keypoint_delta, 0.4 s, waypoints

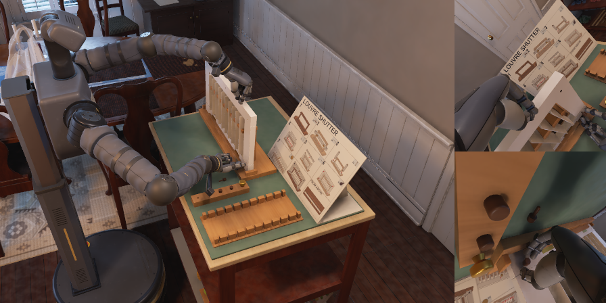R 41 1126 1314, 92 17 34, -37 64 68, 22, tips 15 28 124, 24 65 125, 6 66 125, -10 41 60, -22 40 55. L 44 874 1388, 2 100 0, -100 2 2, 0, tips 9 -43 123, 19 -45 124, 6 -44 67, -10 -41 59, -22 -40 54. Base. Camera 1191, -1 63 78, 100 1 0

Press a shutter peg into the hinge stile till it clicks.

R492501496502497498499503504t500500500i500500500m500501500r500500505l501499504 L505517502496499500496500500t507493498i500505498m500500500r500500500l500500500
